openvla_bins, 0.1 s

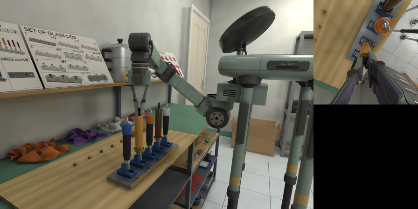R -67 16 734, -3 98 20, 100 3 0, 8. Base. Camera 427, 3 -98 -19

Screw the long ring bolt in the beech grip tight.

128 128 128 128 127 128 19 128 128 128
